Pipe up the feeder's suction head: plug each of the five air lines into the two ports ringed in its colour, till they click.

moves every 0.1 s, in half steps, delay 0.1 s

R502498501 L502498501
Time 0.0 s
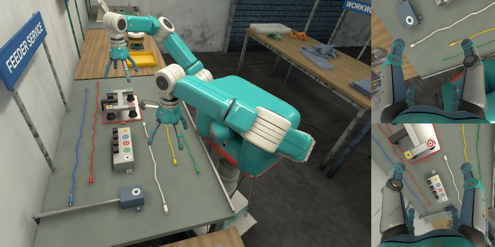C539 R436614470499600500560501420126t500427623i572500623m500572623r428500623e477582527 L494627385501600500440500580126t500573623i573500623m500427623r427500623e557585350

R502492501e486512503 L502492501e494506494
R503478502e467526507 L503478502e486510488
R501466503e459528504 L502468501e484508487
R499468504e460526500 L500468500e485504490
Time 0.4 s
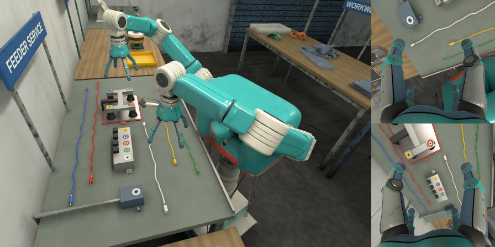C539 R437611470499600500560501420126t500427623i572500623m500572623r428500623e474584528 L495624385501600500441500580126t500573623i573500623m500427623r427500623e555586349

R501480503e469524496 L500482500e486510493
Re485516497 Le489514495
hold
hold
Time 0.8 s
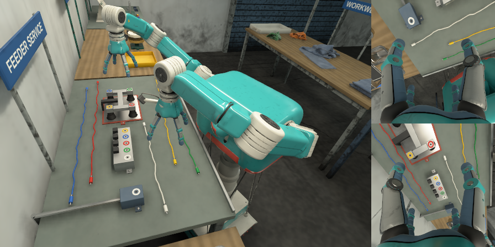C539 R436609470500600500560500420126t500427623i572500623m500572623r428500623e467589527 L494621385501600500441500580126t500573623i573500623m500427623r427500623e552588348

hold
hold
B500500503
B500500513
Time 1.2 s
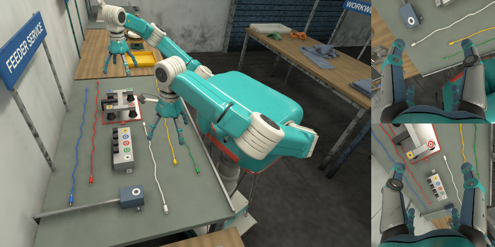C539 R436609470499600500560500420126t500427623i572500623m500572623r428500623e467589527 L494621385501600500441500580126t500573623i573500623m500427623r427500623e552588348

B500500527
R503496499 L504496501 B499501539
B499502549
R499498497 L501498498 B499503558
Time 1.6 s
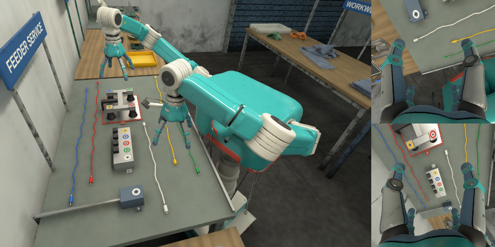C539 R435608459499600500567500426126t500427623i572500623m500572623r428500623e462589520 L500621379501600500434500575126t500573623i573500623m500427623r427500623e559588347

B499505566
R501498498 L501498498 B499507572
B499509574
B498512573
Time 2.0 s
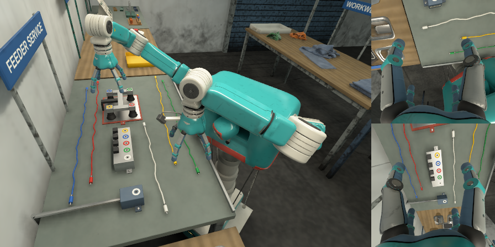C539 R434608431499600500580500440126t500427623i572500623m500572623r428500623e449589498 L514621366501600500420500560126t500573623i573500623m500427623r427500623e577588346

R500498500 L500498500 B499514574
B500516572
B500519563
B500520553
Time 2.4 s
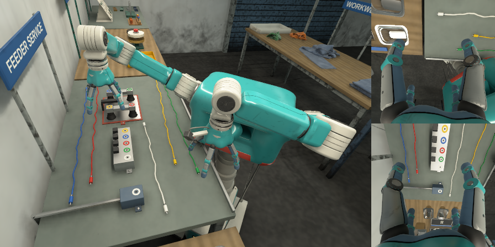C539 R440608401499600500591500459126t500427623i572500623m500572623r428500623e439589469 L531621355500600501409500542126t500573623i573500623m500427623r427500623e598588350

B500523541
R501498503 B500525527
B500526518
L499496504 B498527507
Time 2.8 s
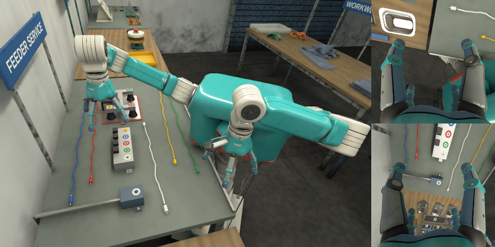C539 R445609385499600500596500470126t500427623i572500623m500572623r428500623e436589450 L541621350500600501405500530126t500573623i573500623m500427623r427500623e610588353

B491528500
R499494509 B480527505
B467524522
R505494503 B456523525
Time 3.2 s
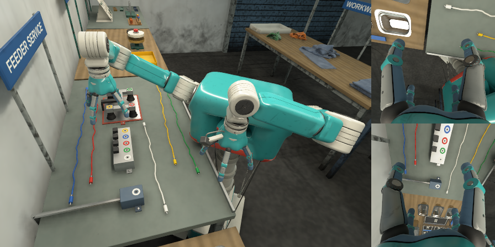C539 R443609393500600500594500467126t500427623i572500623m500572623r428500623e438589458 L539621355501600501406500534126t500573623i573500623m500427623r427500623e608588356

B448522525
B441521525
B437520525
B436518525
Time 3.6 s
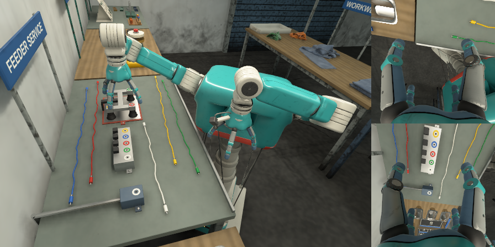C539 R451608414500600500594500467126t500427623i572500623m500572623r428500623e445589478 L546621375501600501406500534126t500573623i573500623m500427623r427500623e615588376

B439517525
B444516525
B452516525
B462515525
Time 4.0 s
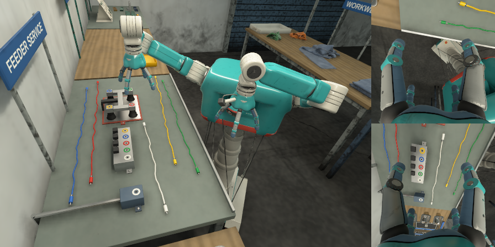C539 R461608440499600500594500467126t500427623i572500623m500572623r428500623e453589502 L556621402500600500406500534126t500573623i573500623m500427623r427500623e624588400

B474515525
hold
B495515522
R502500494502500501500 L500500493 B497515504
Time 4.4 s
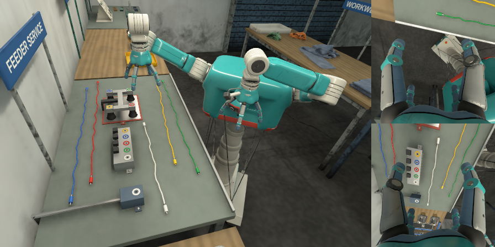C539 R465608444500600499595500470126t500427623i572500623m500572623r428500623e457589509 L562620409500600500405500531126t500573623i573500623m500427623r427500623e630588411

B497515490
B498515480
B498514471
B497514462
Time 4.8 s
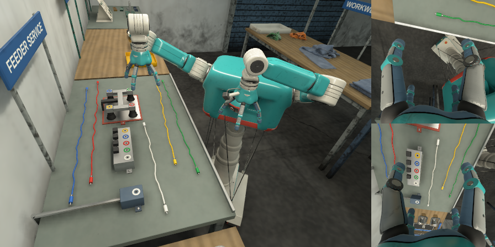C539 R464608448499600500594501467126t500427623i572500623m500572623r428500623e457589511 L559620410500600500406500534126t500573623i573500623m500427623r427500623e629588411

B497512459
B498510460
B498509455
R500498500 B498508447
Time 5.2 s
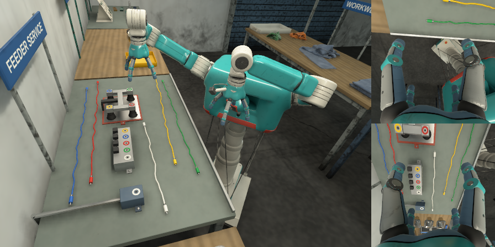C539 R459608465499600500590501456126t500427623i572500623m500572623r428500623e460589527 L549621415500600500411500545126t500573623i573500623m500427623r427500623e619588408

R497498505500502500500 L498498503 B498506443
L499498502 B498504440
B499502436
B500500432
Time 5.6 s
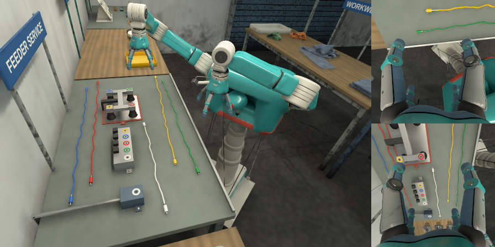C539 R456608490499600500580501440126t500427623i572500623m500572623r428500623e468589550 L535621425501600500420500560126t500573623i573500623m500427623r427500623e603588405

B500498427
R501498503 L499498502 B500496425
B500493423
B500490420
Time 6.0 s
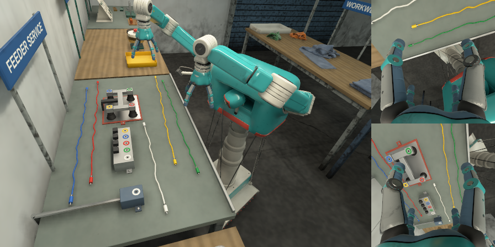C539 R457608520499600500565501424126t500427623i572500623m500572623r428500623e482589576 L520621440501600500435500576126t500573623i573500623m500427623r427500623e583588405

B500488418
B500485418
B500482419
L501498503 B499479425
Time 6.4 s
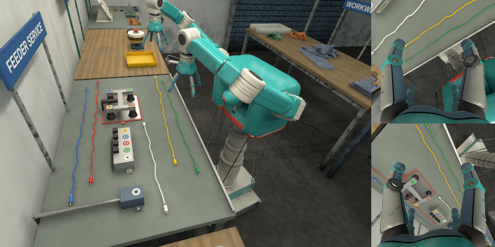C539 R467608555499600501542501409126t500427623i572500623m500572623r428500623e505589602 L506621460501600500458500591126t500573623i573500623m500427623r427500623e559588411

B497476430
B496473427
B496471423
R499498504 B496468423
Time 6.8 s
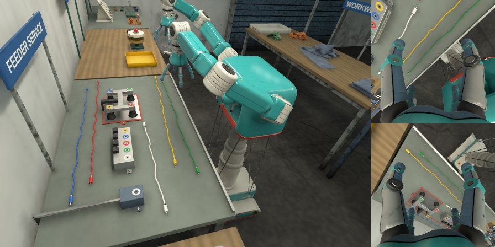C539 R482608582499600501520501402126t500427623i572500623m500572623r428500623e531589619 L499621481501600500480500598126t500573623i573500623m500427623r427500623e537588421

B496465423
B497462421
B499460420
B501457423
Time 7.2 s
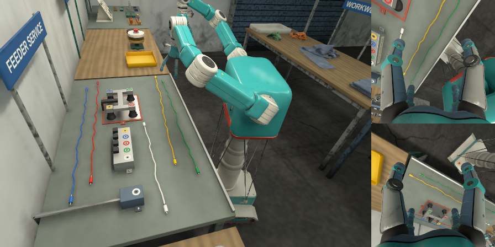C539 R503608604500600501498501400126t500427623i572500623m500572623r428500623e558589629 L497621501501600500502500600126t500573623i573500623m500427623r427500623e521588434

L501498503 B504455432
B506452446
B507450462
R495498497 L495498497 B506448466
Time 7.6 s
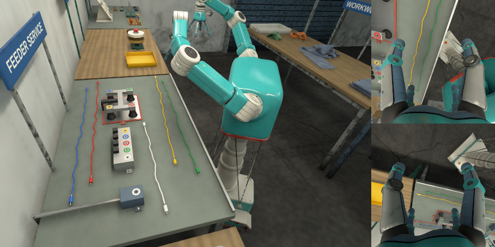C539 R530608623500600501473501404126t500427623i572500623m500572623r428500623e591589633 L499621525500600499527500596126t500573623i573500623m500427623r427500623e506588454

B505447470
B504445477
B503443480
L501498498 B503442480
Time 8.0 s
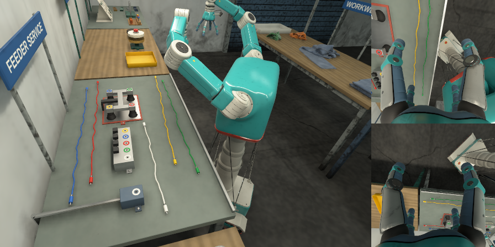C539 R543608629500600501462501408126t500427623i572500623m500572623r428500623e608589632 L500621536500600499538500592126t500573623i573500623m500427623r427500623e498588467

B502441480
R503498502 B503439492
R496500499500498500500 B502438496
B502438502
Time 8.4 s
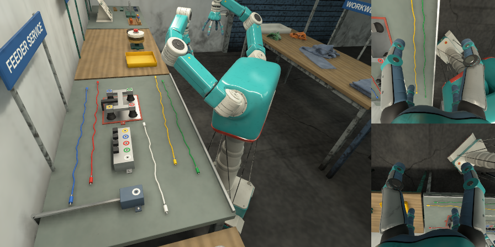C539 R554608633500600501453501412126t500427623i572500623m500572623r428500623e618589630 L503621545500600499547500588126t500573623i573500623m500427623r427500623e494588475

B501437506
hold
hold
hold
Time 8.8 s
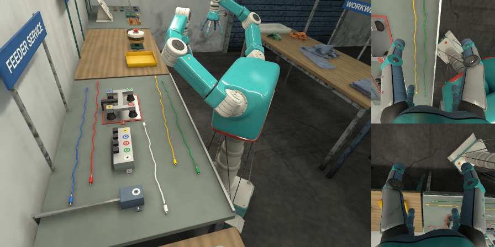C539 R551609633500600501456501410126t500427623i572500623m500572623r428500623e616589631 L502621543500600499545500589126t500573623i573500623m500427623r427500623e494588474

hold
hold
hold
hold
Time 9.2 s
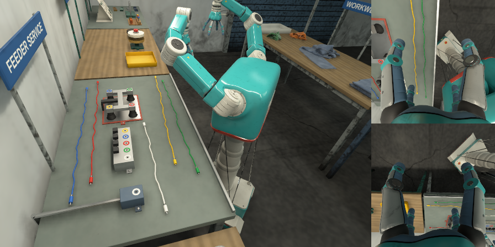C539 R554608634500600501454501411126t500427623i572500623m500572623r428500623e619589630 L503621545500600499547500588126t500573623i573500623m500427623r427500623e494588476

L495500489501492503500t500498500i498500500m500502500r502500500e499490487 B500500500
L490504479500484507500t500495502i493500503m500507503r507500503e497480472
R507496500 L484508458498476511500t500482504i473500505m500527505r527500505e490480460
L472508441498468513500t500496499i496500499m500504499r504500499
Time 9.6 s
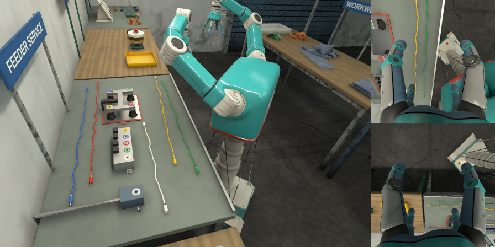C539 R554609634500600501454501411126t500427623i572500623m500572623r428500623e619589630 L501622542497600499539502592124t500569624i569500625m500431625r431500625e493586473

L460516433498466513500
L456520428498464513500t500504497i507500496m500493496r493500496
L459518425498464513500t500499499i500500498m500500498r500500498
L461518424498466513500t500495500i497500499m500503499r503500499
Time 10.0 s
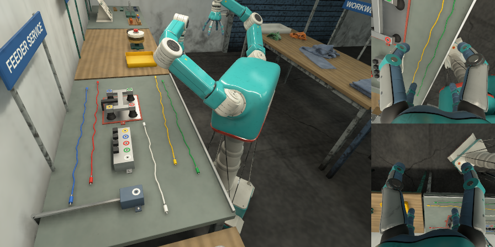C539 R554609634500600501454501411126t500427623i572500623m500572623r428500623e619589630 L492626526487599496513506599115t500565623i564500623m500436623r436500623e489584460

L460518423497466515500t500494500i497500500m500503500r503500500
L459518425497464515500t500487501i484500502m500516502r516500502
L459518425498464513500t500498500i496500500m500504500r504500500
L460520426497466512500t500499500i496500500m500504500r504500500
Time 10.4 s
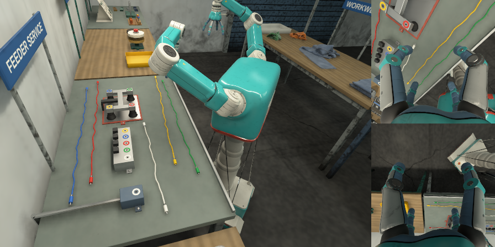C539 R554609634500600501454501411126t500427623i572500623m500572623r428500623e619589630 L483631510478597490485507599096t500555624i554500624m500446624r445500624e485584445

L459520427498466513500t500501500i500500499m500500499r500500499e500502445
L458520426497464515500i497500499m500503499r503500499
L459518425497464515500t500496500i496500500m500504500r504500500
L459520425498464513500t500495500i495500500m500505500r505500500
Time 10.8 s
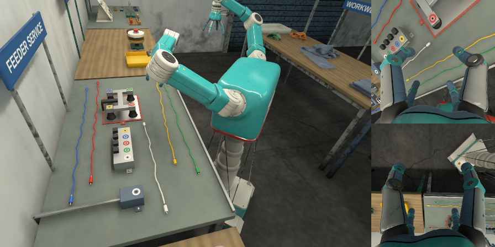C539 R554608634500600501454501411126t500427623i572500623m500572623r428500623e619589630 L473636493472594481459506591094t500556624i552500623m500448623r448500623e485585432

L460520426498466513500t500495500
L460520426497466515500t500496500i495500500m500505500r505500500
L459520427497466515500t500497500i496500500m500504500r504500500
L458520426498464513500t500493500i495500500m500505500r505500500e507512457
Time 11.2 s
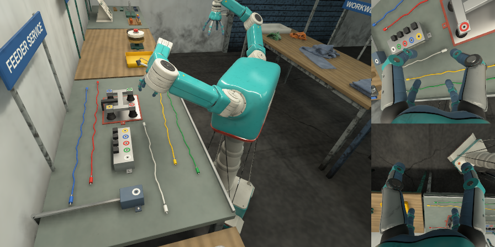C539 R554608634500600501454501411126t500427623i572500623m500572623r428500623e619589630 L464640476468591472436501577084t500550624i547500623m500453623r453500623e485589420

L458522426498464513500t500497500i495500500m500505500r505500500e509512458
L459522425497466515500t500494500i495500500m500505500r505500500
L460522426497466515500i495500500m500505500r505500500
L459522427498464513500t500495500i495500500m500505500r505500500
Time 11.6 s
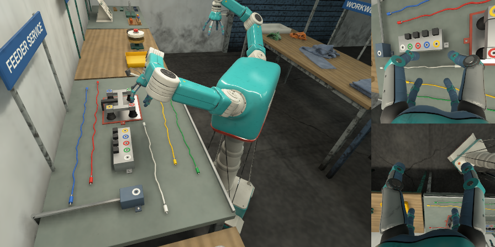C539 R554609634500600501454501411126t500427623i572500623m500572623r428500623e619589630 L454646460468587462418494557073t500544624i542500623m500458623r458500623e487592410

L458522426498464513500t500495500i495500500m500505500r505500500
L458522426497466515500t500495500i495500500m500505500r505500500
L459522427497466515500t500494500i495500500m500505500r505500500
L459524427498464513500t500494500i495500500m500506500r505500500
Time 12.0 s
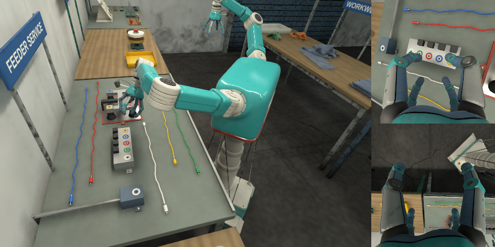C539 R554608634500600501454501411126t500427623i572500623m500572623r428500623e619589630 L445651443470583452407486533061t500538624i536500623m500464623r464500623e489597403

L458526426498464513500t500494500i495500500m500505500r505500500e504510486
R499498497 L459526425497466515500t500493498i490500498m500509498r510500498
L459524427497466515500t500482493i475500490m500525490r525500490
L459526427497466515500t500495500i495500500m500505500r505500500
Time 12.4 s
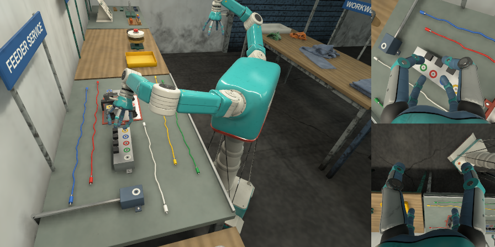C539 R554609633500600501454501411126t500427623i572500623m500572623r428500623e619589630 L435657427476579444403476507044t500530623i528500622m500472622r472500622e490600399

L459528427497466515500t500499502
L461528429498466513500t500499501i498500501m500502501r502500501
L460530430500466514500t500501501i504500502m500496502r496500502
L460532430499466516500i503500501m500497501r497500501
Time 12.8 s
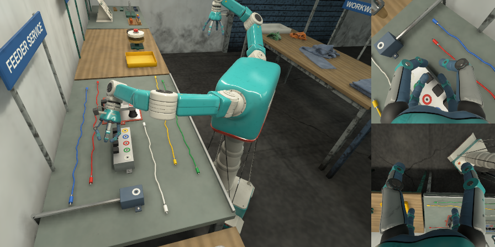C539 R554609633500600501454501411126t500427623i572500623m500572623r428500623e619589630 L426664411484576437408466482030t500523622i521500622m500479622r479500622e488604398

L460536430497466515500
L460538433498466513500
L467540442498466513500
L474542452498470513500
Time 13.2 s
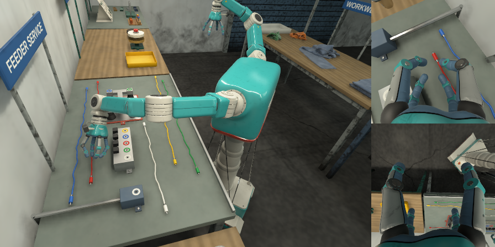C539 R554609633500600501454501411126t500427623i572500623m500572623r428500623e619589630 L417673396493574433420456459036t500525623i525500623m500475623r475500623e485610401

L484534470499482509500
L493524486499492504500
L498510496
L501500498
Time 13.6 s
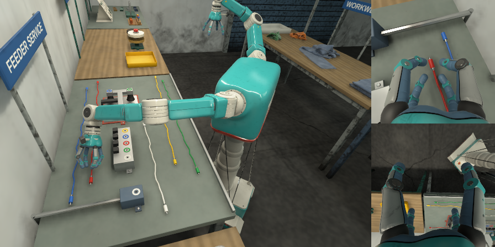C539 R554609633500600501454501411126t500427623i572500623m500572623r428500623e619589630 L414680390498573432428452450037t500525623i525500623m500475623r475500623e481617405

hold
hold
hold
hold
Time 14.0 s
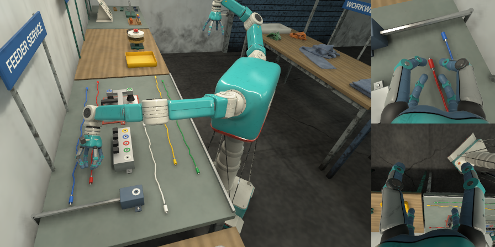C539 R554609633500600501454501411126t500427623i572500623m500572623r428500623e619589630 L414680390498573432428452450037t500525623i525500623m500475623r475500623e481617405

L503494499
hold
hold
hold
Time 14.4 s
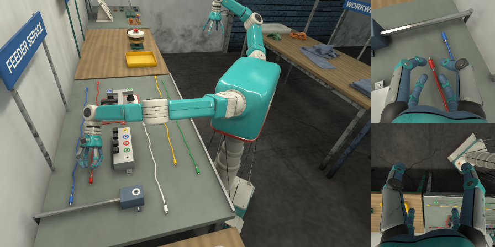C539 R554609633500600501454501411126t500427623i572500623m500572623r428500623e619589630 L414680390498573432428452450037t500525623i525500623m500475623r475500623e481617405

L502504494
L501510488
L500524481
L501536477
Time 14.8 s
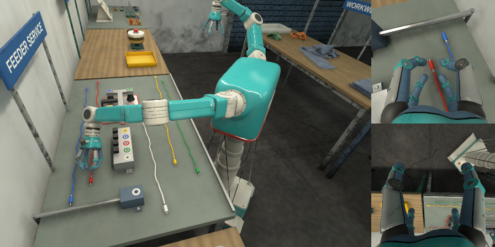C539 R554609633500600501454501411126t500427623i572500623m500572623r428500623e619589630 L414682389498573432428452450037t500525623i525500623m500475623r475500623e481617405

L502542479e496520502
L503544485e492518509
R502496501 L501534491e494514508
L501520496t500497500i497500500m500502500r503500500e498512503
